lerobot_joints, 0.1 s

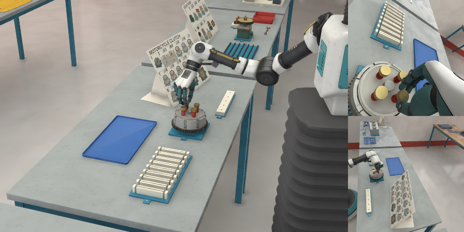R joints 32 27 75 56 -90 -58, 533 -346 130, -1 -1 -100, 56 83 -1, 18, tips 15 28 125, 24 60 126, 7 62 126, -10 40 65, -21 39 59. Torso joints 449. Base. Camera 482 1543 1054, 5 -88 -47, -100 -6 1
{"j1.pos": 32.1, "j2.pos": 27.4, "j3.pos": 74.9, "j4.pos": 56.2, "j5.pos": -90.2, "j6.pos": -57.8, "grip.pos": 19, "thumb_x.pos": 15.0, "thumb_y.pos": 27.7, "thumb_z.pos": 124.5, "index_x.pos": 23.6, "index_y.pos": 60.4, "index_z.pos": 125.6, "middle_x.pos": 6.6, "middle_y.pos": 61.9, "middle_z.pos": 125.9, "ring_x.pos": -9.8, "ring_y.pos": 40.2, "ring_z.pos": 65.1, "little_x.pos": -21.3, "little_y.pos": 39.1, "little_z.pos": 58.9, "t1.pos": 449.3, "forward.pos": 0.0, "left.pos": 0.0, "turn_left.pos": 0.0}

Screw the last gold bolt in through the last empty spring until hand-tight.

{"j1.pos": 22.2, "j2.pos": 26.4, "j3.pos": 88.8, "j4.pos": 42.8, "j5.pos": -78.1, "j6.pos": -26.8, "grip.pos": 2, "thumb_x.pos": 17.1, "thumb_y.pos": 49.2, "thumb_z.pos": 117.5, "index_x.pos": 21.6, "index_y.pos": 49.9, "index_z.pos": 121.6, "middle_x.pos": 5.5, "middle_y.pos": 48.4, "middle_z.pos": 119.9, "ring_x.pos": -9.8, "ring_y.pos": 40.2, "ring_z.pos": 62.2, "little_x.pos": -20.6, "little_y.pos": 39.1, "little_z.pos": 56.3, "t1.pos": 449.3, "forward.pos": -0.1, "left.pos": -0.1, "turn_left.pos": 0.0}
